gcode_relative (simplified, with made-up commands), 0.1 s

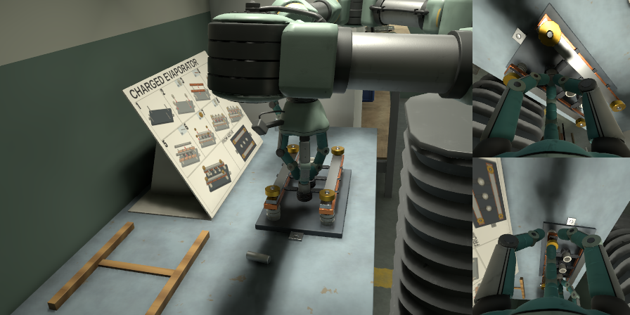R 451 -190 965, 0 0 -100, -92 38 0, 25, tips 0 -21 147, 18 10 147, -18 10 147. L 392 16 934, 0 0 -100, 96 -29 0, 8, tips 0 11 145, 10 -6 146, -11 -6 145. Base. Camera 272 738 1289, 31 -87 -39, -95 -30 -8

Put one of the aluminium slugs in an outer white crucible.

T1 G91 G1 X0.0 Y0.0 Z0.0 A0.0 B0.0 C0.0 S25.9
T2 G91 G1 X0.0 Y0.0 Z0.0 A0.0 B0.0 C0.0 S0.0
